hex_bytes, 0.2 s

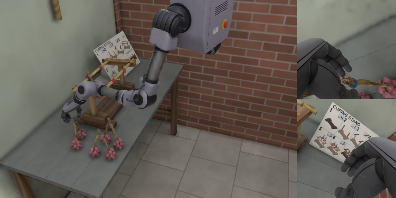R 46 761 1835, 0 100 -2, -85 1 53, 30, tips 15 24 124, 22 69 125, 5 69 125, -13 70 122, -33 70 110. L -438 946 1227, 0 100 -1, 100 -1 -7, 34, tips 15 -22 124, 23 -71 125, 5 -71 125, -13 -72 122, -33 -72 109. Base. Camera 1121, -2 56 83, 100 3 0

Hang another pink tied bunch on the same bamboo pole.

800800800800800800AFD800800800800800800800800800800800800800800800803803811800800800A5D800800800800800800800800800800800800800800800800800800
